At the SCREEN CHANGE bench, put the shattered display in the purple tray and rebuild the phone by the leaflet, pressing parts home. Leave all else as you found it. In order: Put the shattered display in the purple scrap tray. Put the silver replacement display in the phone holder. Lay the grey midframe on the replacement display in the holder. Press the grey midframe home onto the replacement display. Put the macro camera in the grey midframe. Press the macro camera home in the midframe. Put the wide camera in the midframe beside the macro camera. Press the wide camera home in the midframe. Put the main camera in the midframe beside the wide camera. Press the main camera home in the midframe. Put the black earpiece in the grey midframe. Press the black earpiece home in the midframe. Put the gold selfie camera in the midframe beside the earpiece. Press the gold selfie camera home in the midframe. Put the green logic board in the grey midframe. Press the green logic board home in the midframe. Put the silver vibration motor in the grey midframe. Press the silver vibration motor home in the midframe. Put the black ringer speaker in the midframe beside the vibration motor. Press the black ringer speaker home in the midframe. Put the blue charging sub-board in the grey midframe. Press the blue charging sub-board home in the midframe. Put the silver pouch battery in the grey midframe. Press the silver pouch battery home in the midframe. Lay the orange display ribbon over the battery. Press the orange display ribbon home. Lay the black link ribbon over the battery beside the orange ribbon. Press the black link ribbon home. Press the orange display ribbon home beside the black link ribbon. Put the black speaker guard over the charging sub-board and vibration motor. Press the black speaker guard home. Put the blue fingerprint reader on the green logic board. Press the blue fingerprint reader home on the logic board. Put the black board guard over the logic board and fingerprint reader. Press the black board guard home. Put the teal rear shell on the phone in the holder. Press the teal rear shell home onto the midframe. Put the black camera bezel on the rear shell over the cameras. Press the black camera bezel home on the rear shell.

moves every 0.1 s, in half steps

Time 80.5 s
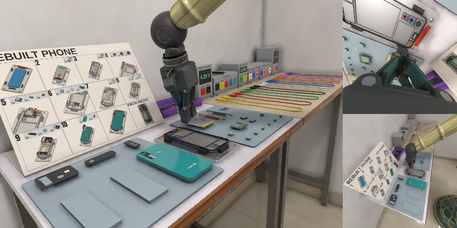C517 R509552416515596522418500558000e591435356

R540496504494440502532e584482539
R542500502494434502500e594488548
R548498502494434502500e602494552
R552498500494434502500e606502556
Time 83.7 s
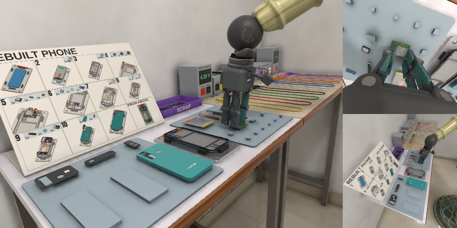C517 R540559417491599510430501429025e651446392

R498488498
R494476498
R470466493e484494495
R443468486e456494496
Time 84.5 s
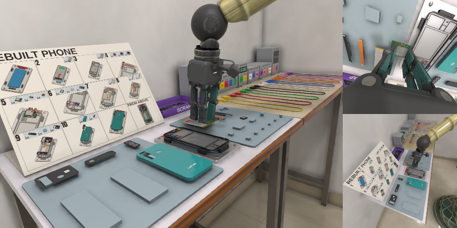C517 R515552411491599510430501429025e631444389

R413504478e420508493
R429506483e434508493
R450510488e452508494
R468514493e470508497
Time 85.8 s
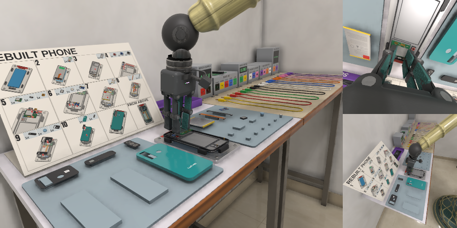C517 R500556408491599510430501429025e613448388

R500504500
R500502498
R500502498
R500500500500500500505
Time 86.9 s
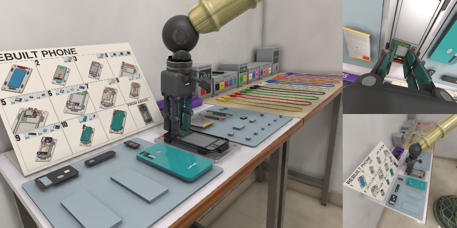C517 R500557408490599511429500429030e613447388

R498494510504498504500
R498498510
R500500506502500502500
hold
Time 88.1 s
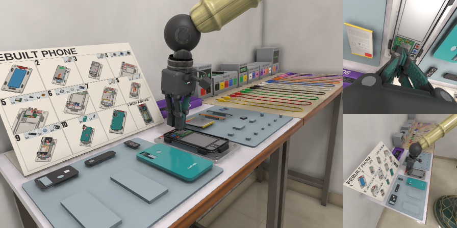C517 R499557410488598512430500429000e614447388

R498518500502500502500
R498522500504500504500
R498528500
R498534502502500502500e494508506
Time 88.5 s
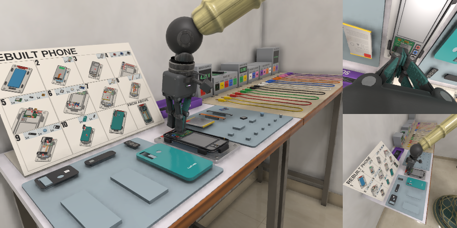C517 R499557410486598514430500429000e613447387

Re494510506
R498534504
hold
hold
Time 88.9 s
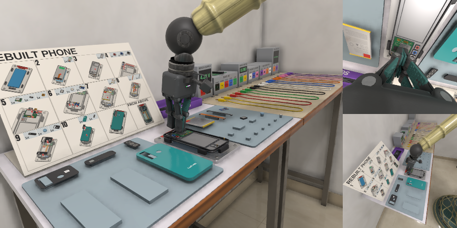C517 R499558410486598514430500429000e613447388

R500522504500500500500
R504506504500500498500
R518486509500500498500
R539468514498500498500e544490506
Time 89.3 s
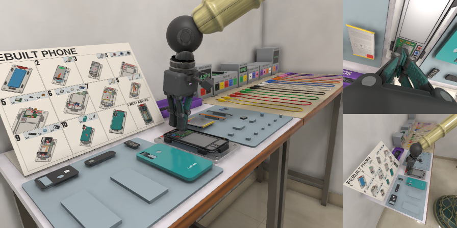C517 R502556411488598513430501429000e615447387

R569468519496506496500e568490513
R591486528494510496515
R597500532494510494500
R597500532494510494500e578500511
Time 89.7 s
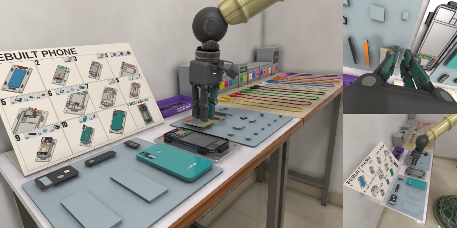C517 R521553418492599510425500434015e631445390

R597500530494510496500e582504511
R599500532496510496500e584504509
R599500532496510494500e580506505
R599502530494510494500e580508503
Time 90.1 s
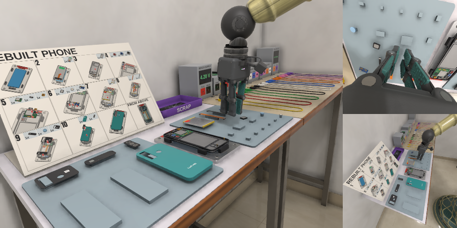C517 R543553425495600506420500440015e650446392

R597502532494510494500e580512503
R599500532494508496500
R597500532494508496500
R593500530496510494500e572516497
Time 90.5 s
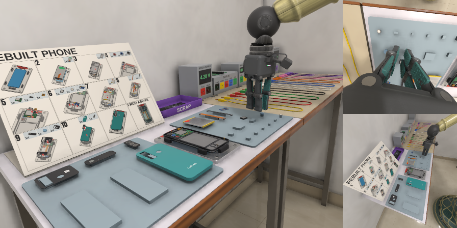C517 R565553432498600502416499445015e669450393

R583504525496510494500
R567510521496508496500
R545514516
R524518509
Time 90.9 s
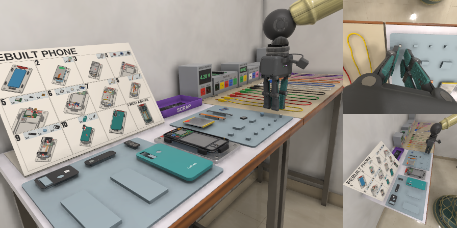C517 R577556436499600500414500449015e680453393

R510516502500500498500
R502512500
R498506500
R498502500
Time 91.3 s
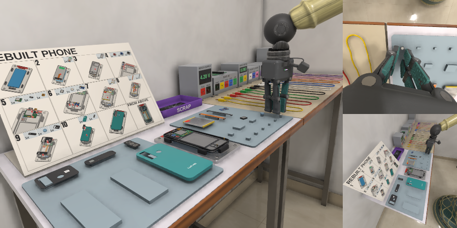C517 R578559437500600500414500449015e680454393

R500500498
R500500498
hold
hold
R500504500
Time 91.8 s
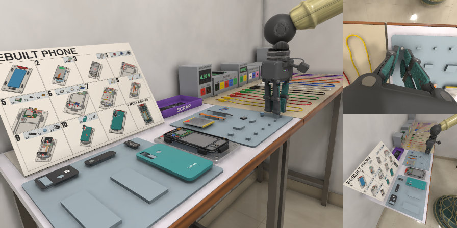C517 R578559437500600500414500449015e680454393

R500508500
R500508498e500508506
R500506498
hold
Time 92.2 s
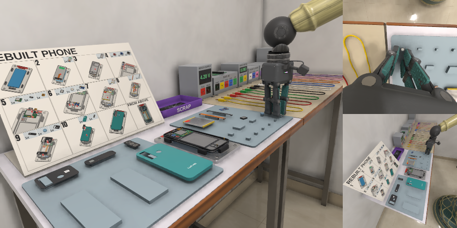C517 R578561437500600500414500449015e680455394

hold
R498498498500500500493
hold
hold
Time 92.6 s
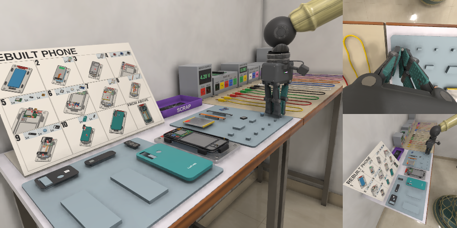C517 R578560437500600500414500449008e680455394

R500500500
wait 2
R500486500
R494472496
R473466477500498500500
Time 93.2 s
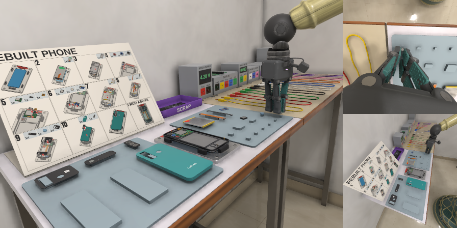C517 R578558437500600500414500449008e680454393

R448470458500494500500e464478495
R428482445500492498500e446478498
R418494439500490500500e432478497
R417502435500488500500e428480497
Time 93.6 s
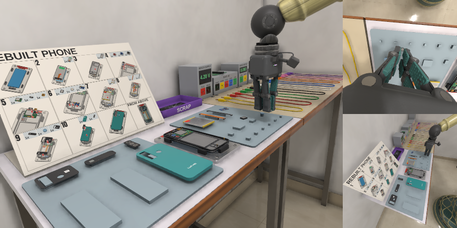C517 R563553425501600500417501444008e669448392

R417500433500490500500e428482497
R415500432500490502500e426482495
R415500434500490502500e424484493
R415500434500490502500e424486491
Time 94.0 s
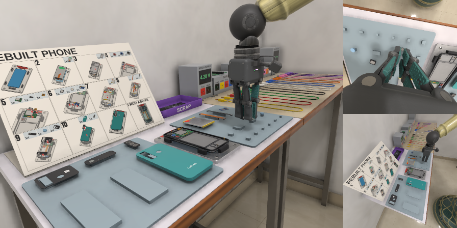C517 R547553412501600501421501438008e652444390

R415500434498490502500e422490489
R417500435498490502500e422492489
R419500437500490502500e424494487
R424502443500490502500e430498487
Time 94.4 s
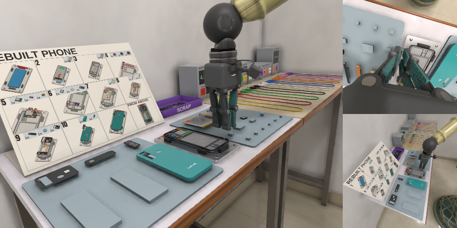C517 R529553398501600501426501433008e634441386

R436504449500490502500e438502489
R455508466
R473512479
R484514489
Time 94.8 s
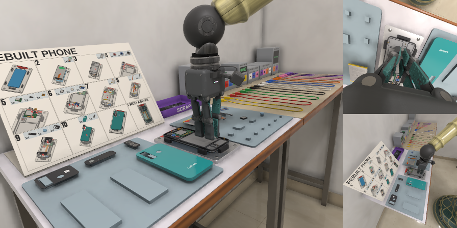C517 R516555388500600501430501429008e623441384

R494512496
R500508500
hold
hold
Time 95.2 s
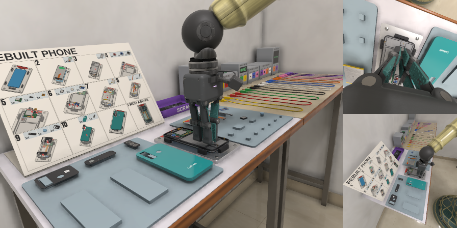C517 R516557387500600501430500429008e622442384

R500500498
hold
hold
R500502500
R500506502
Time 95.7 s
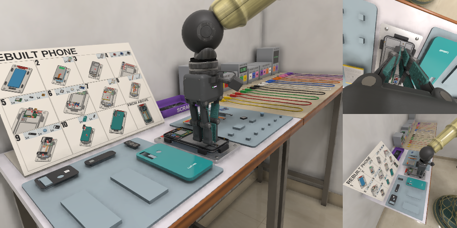C517 R516557387500600501430500429008e622442384

hold
R500504500
hold
hold
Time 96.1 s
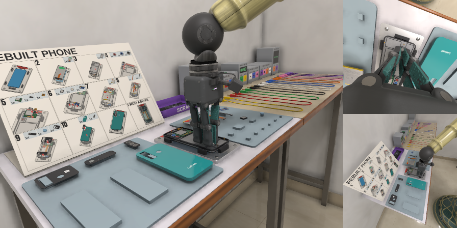C517 R516559387500600501430500429008e621442384

hold
hold
R500500500500500500505
hold
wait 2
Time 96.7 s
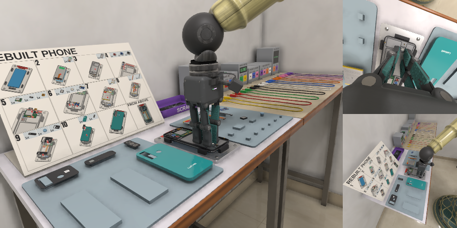C517 R516558387500600501430500429013e621442384

hold
hold
R500494498504500504500
R500488498510500508500
R500484498519500519500e523466465
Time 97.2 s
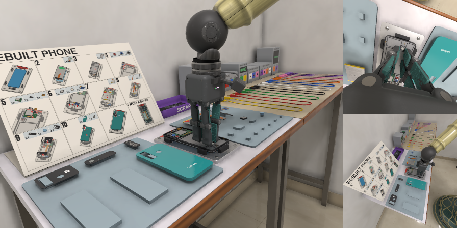C517 R516557387494600506430500429013e623440382

R500488496527500527500e526452445
R502490496525500525500e518454441
R502492496517500517500
R500498500510500508500
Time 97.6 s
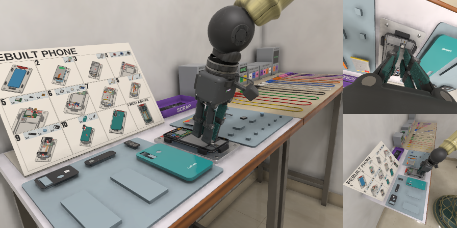C517 R516555387479595521430500429013e627431371

R500500500
hold
hold
R498502502494500494500
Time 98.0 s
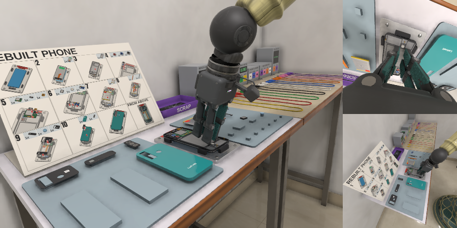C517 R516555387479595522430500429013e627430370

R498502502489500488500
R498504506487500487500
R498502502488500490500
R498500500492500494500
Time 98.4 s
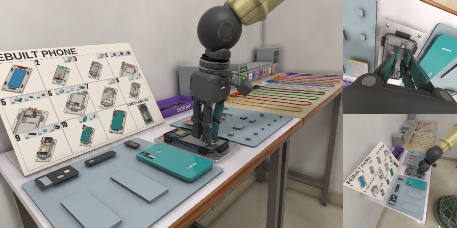C517 R516556387487598513430500429013e626435377

hold
hold
R500498498500500500487
hold
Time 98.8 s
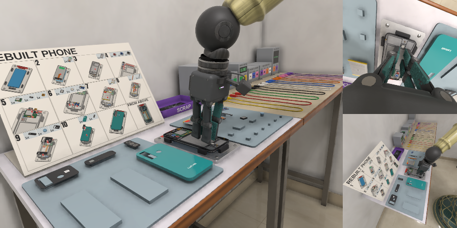C517 R515556388488599512430500429007e625436378

R500500500
hold
hold
R500506498
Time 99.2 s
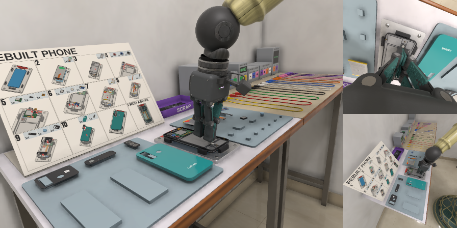C517 R516556388488598512430500429000e625436378

R500512500
R500514500502500500500
R500512500
hold
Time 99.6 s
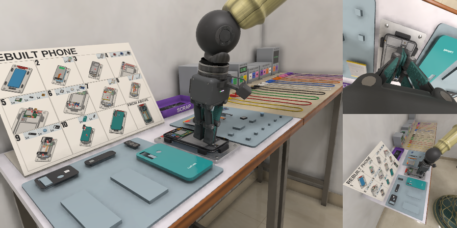C517 R516558388487598513430500429000e624436377

hold
hold
R500496500
R504484504500502500500e514500505
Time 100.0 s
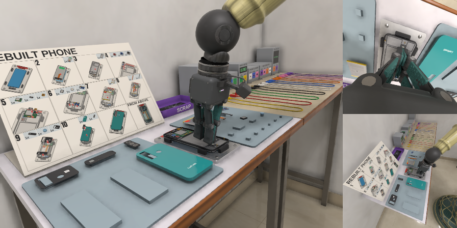C517 R516557388488598513430500429000e624436377

R519474525500504500500
R536472550502506502500
R549482568504510504500e560502512
R557492578504512502525
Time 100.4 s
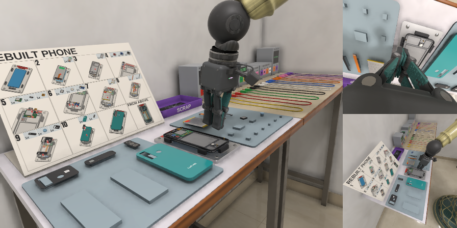C517 R523552397487598514426500432000e635436380

R561498585504512502500
R561498585504512502500e557508514
R561496583506512502500e557512514
R561498585506512502500e552510512
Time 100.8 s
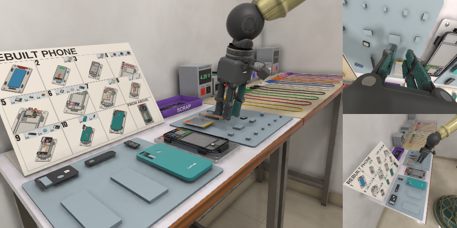C517 R538552419486597519420500440025e648439384

R559498582506512502500e548510510
R557498578506512502500e544510508
R551506570504512502500e534512507
R540512558504508500500e520510507
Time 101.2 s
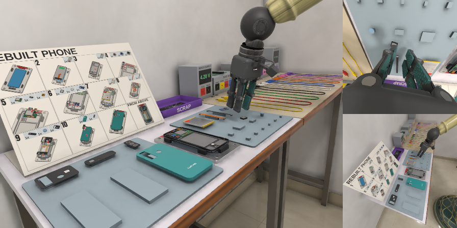C517 R549553435486596522415500447025e658441387

R523520535504504500500e506508508
R509524514502502500500
R502520502
R498512498
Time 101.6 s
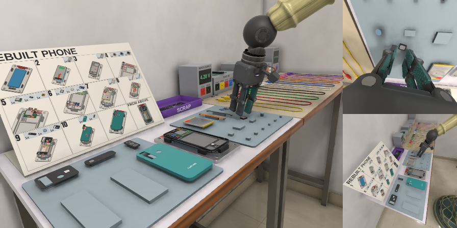C517 R552557439486596523414500448025e658443388

R498506498
R500504500
hold
hold
hold
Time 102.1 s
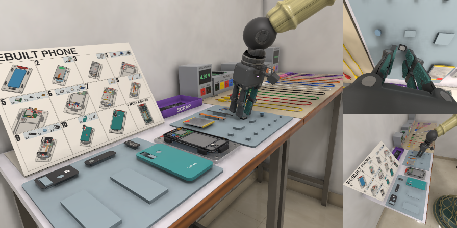C517 R552558439486596524414500448025e658443388

R500504498
R500510498
R500510498
R500506498
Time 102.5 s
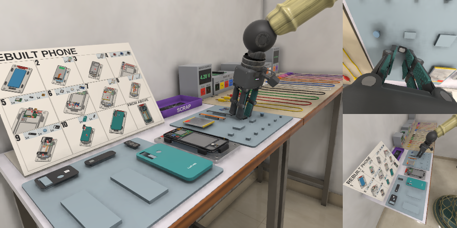C517 R552560439486596524414500448025e657443389

hold
hold
R498500500500500500491
hold
hold
